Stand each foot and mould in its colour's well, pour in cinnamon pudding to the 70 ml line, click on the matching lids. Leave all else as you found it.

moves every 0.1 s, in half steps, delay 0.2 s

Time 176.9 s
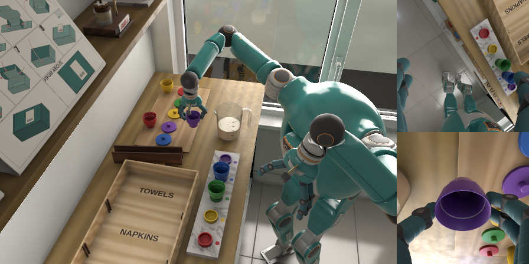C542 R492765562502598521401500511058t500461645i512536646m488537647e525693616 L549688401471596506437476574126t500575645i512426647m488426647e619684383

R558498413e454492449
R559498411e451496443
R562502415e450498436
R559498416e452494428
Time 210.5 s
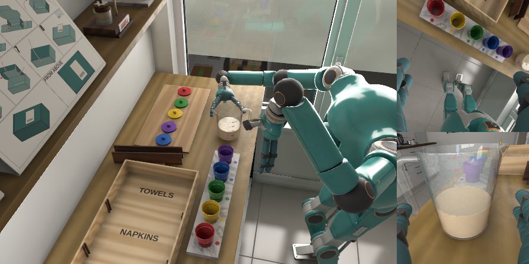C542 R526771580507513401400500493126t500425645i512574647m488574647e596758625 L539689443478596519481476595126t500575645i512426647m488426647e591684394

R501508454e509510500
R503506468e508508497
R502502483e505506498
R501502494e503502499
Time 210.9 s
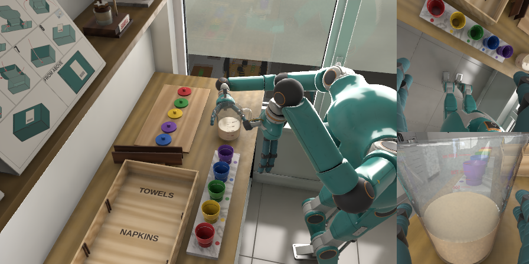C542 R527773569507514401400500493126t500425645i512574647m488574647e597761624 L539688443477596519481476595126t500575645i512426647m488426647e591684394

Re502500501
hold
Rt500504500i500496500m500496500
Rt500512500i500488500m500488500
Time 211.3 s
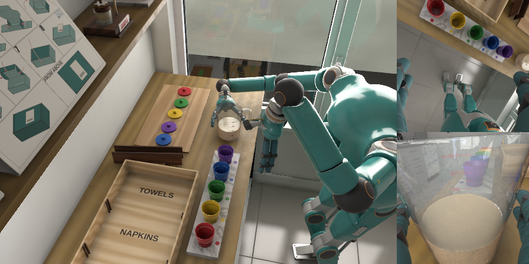C542 R527773569507514401400500493126t500425645i512574647m488574647e598761624 L538689443478596519481476595126t500575645i512426647m488426647e591684394

Rt500512500
Rt500510499i500490499m500490499
Rt500506500i500504500m500489500
Rt500501502i500496502m500497501
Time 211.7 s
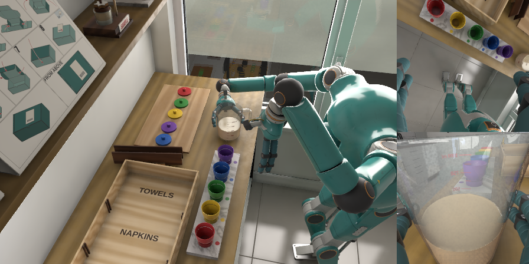C542 R527773569507514401400500493111t500436645i512566646m488563647e598761624 L538689443478596519481476595126t500575645i512426647m488426647e591684394

Rt500511504i500486503m500490503
Rt500523504i500478503m500482503
Rt500526502i500478502m500479502
Rt500527501i500477502m500478501
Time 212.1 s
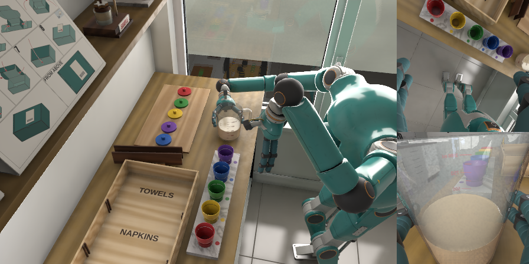C542 R527773569507514401400500493110t500436647i512565647m488561647e598761624 L538689443478596519481476595126t500575645i512426647m488426647e591684394

hold
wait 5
R500498500
R500488500
R500476500
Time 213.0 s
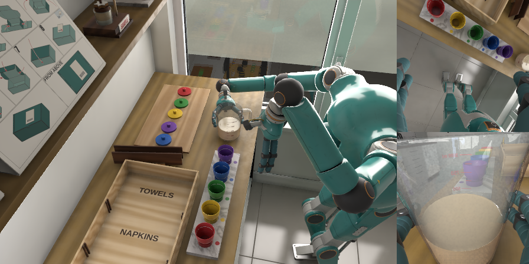C542 R527773569507514401400500493109t500437646i512565647m488561647e598761624 L538689443478596519481476595126t500575645i512426647m488426647e591684394

R502460496499502502500
R504450488499504502500
R509442473500508500500
R517442459500508500500
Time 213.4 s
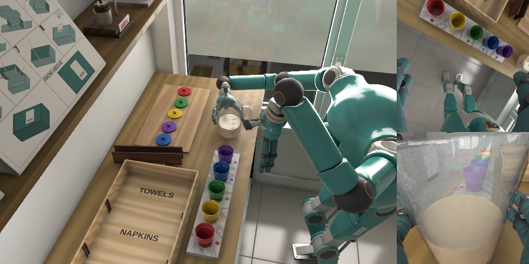C542 R527766568506514401400499494109t500437646i512564647m488561647e599759627 L538688443477596519481476595126t500575645i512426647m488426647e591684394

R524456440500510500500
R528470429499510497500
R527484431499510488500
R521492441499508479500
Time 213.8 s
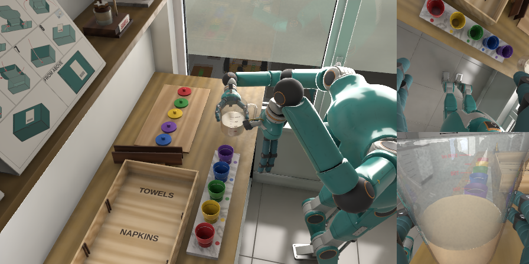C542 R533756553498514401400502502109t500437646i512564647m488561647e605759630 L538689443478596519481476595126t500575645i512426647m488426647e591684394

R517498455499506472500
R514498464499504470500
R512498468499504470500e496486507
R513498466499504470500
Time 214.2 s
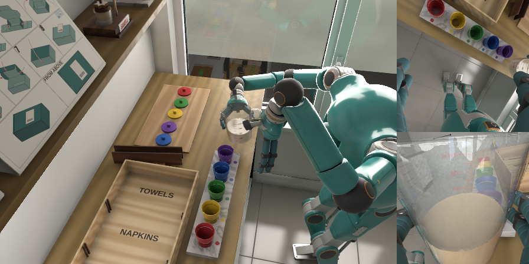C542 R536756543497515401403523507109t500437646i512564647m488561647e606759631 L538689443478596519481476595126t500575645i512426647m488426647e591684394

R513500466499504470500
R512500468499504470500
R512500468499504470500
R512498468499504470500
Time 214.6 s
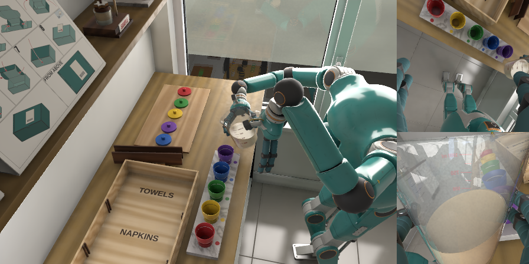C542 R539757537497516401410542509109t500437646i512565647m488561647e605757632 L538689443478596519481476595126t500575645i512426647m488426647e591684394

R515500467499504470500
R514500469499504470500
R511500470499504472500
R510500471498504474500
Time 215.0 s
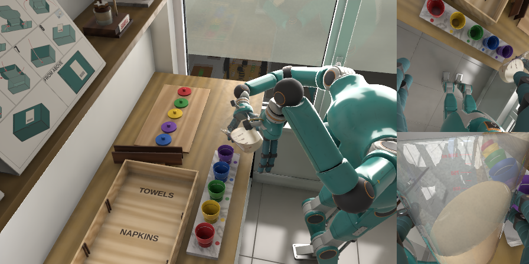C542 R541757530498516401422561512109t500437646i512565647m488561647e603755631 L538689443478596519481476595126t500575645i512426647m488426647e591684394

R510500476498502479500
R507498481498500483500m500477502
R505498487500500487500
R505500491500500491500
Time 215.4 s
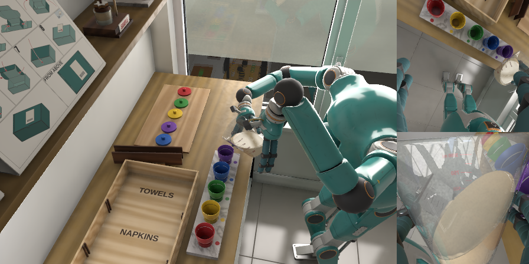C542 R543757524499515401434575512109t500437646i512565647m488561647e601755630 L538689443478596519481476595126t500575645i512426647m488426647e591684394

hold
hold
R500498500
hold
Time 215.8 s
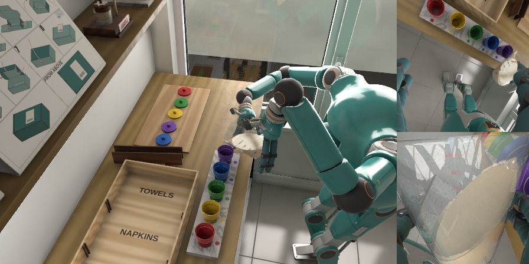C542 R544757523500515401436576512109t500438646i512565647m488561647e601755630 L538689443478596519481476595126t500575645i512426647m488426647e591684394

hold
hold
hold
hold
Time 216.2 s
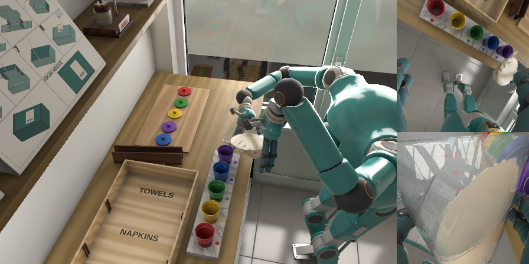C542 R544758523500515401436576512109t500438646i512565647m488561647e601755630 L538689443478596519481476595126t500575645i512426647m488426647e591684394

hold
R505500498499500488500
R509504496498500481500
R509502496498500483500
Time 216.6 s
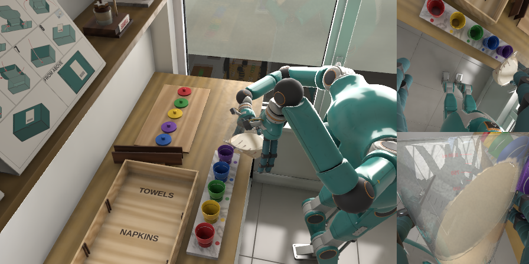C542 R545758523500515401440579512109t500438646i512565647m488561647e600755630 L538689443478596519481476595126t500575645i512426647m488426647e591684394

R509500496498500486500
R506498496
R502496496
R500496496
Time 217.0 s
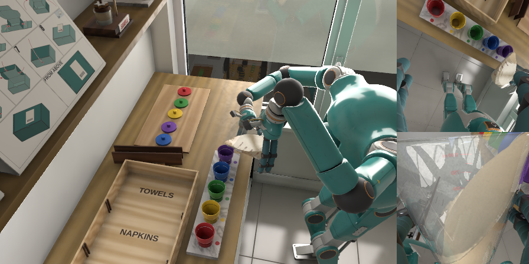C542 R546758522502514401447584511109t500438646i512565647m488561647e601755630 L538689443478596519481476595126t500575645i512426647m488426647e591684394

hold
R501498498501500498500
hold
R500496500
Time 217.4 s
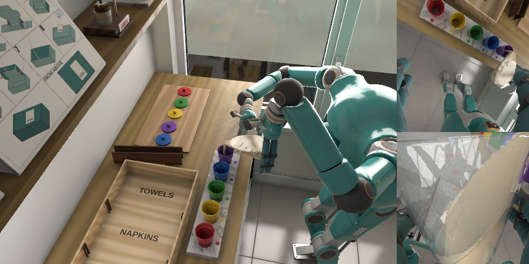C542 R546758521502515401447584512109t500438646i512565647m488561647e600754630 L538689443478596519481476595126t500575645i512426647m488426647e591684394

R500496500498500499500e499494502
hold
hold
R500500500501500498500t500524502i500475503m500475502
